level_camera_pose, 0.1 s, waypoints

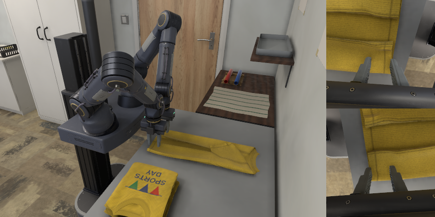R -45 656 855, 0 100 0, 94 0 -33, 35. L -3 656 970, 0 100 0, -94 0 34, 37. Base. Camera 693, 0 48 88, 100 1 0
R489664464500600500594500467035 L499664492500600500406500534037 B500500500

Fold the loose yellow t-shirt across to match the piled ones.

R489668464500600500594500466035 L499668492500600500406500535037 B501500500
